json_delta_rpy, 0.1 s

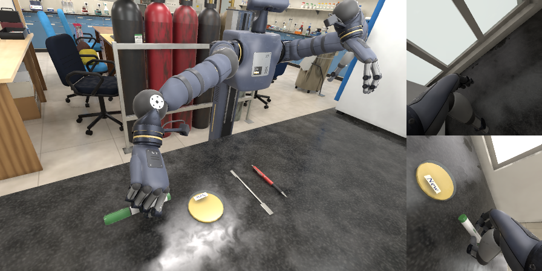R 574 -763 39, 3 -46 -89, 100 7 0, 5, tips 18 33 106, 18 60 108, 7 45 63, -10 42 56, -22 41 51. L 561 -61 243, 0 0 -100, -100 0 0, 96, tips 15 12 123, 21 -106 124, 4 -106 125, -13 -107 122, -28 -104 102. Camera 866 -823 409, -70 48 -53, 52 85 9

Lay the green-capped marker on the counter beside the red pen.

{"right": {"position": {"x": 2.6, "y": 24.5, "z": 2.0}, "rotation": {"roll": 0.0, "pitch": -0.1, "yaw": 5.1}, "grip": 0.00}}
